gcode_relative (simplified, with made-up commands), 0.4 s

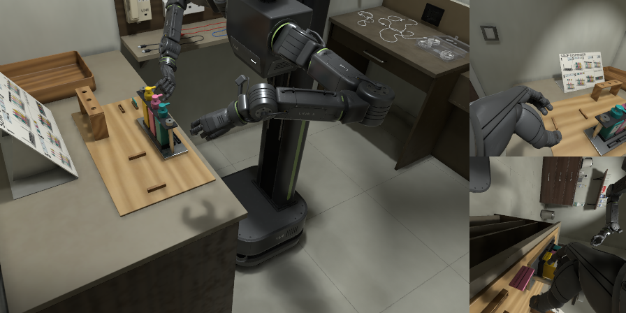R 388 -191 869, 78 18 -60, -22 97 -1, 41, tips 12 3 104, 12 76 106, 5 37 62, -8 34 55, -18 33 50. L 440 296 1060, 0 -65 -76, -100 -1 0, 36, tips 12 -15 104, 20 -63 106, 5 -63 106, -9 -34 56, -18 -33 50. Base. Camera 818 1045 1698, -41 -63 -66, -86 51 4

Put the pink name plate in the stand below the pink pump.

T1 G91 G1 X-0.7 Y-3.3 Z0.0 A0.3 B-1.1 C0.8 S41.5
